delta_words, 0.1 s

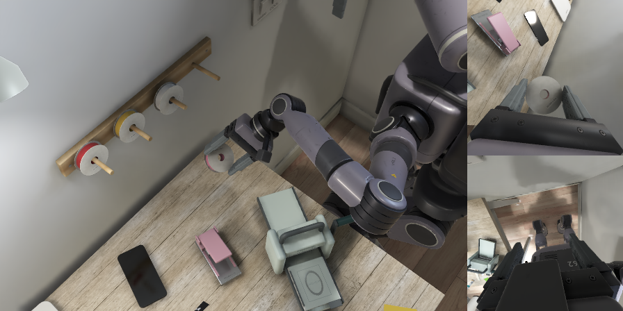R 296 964 1053, 0 100 0, 65 0 76, 94. L -23 1103 675, -70 70 -17, -71 -62 33, 68. Camera 2071, 0 85 53, 100 -1 0

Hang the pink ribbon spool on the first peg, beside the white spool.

R right 0 L left 1 up 17 away 8 tipaway 3 tipleft 4 close 3
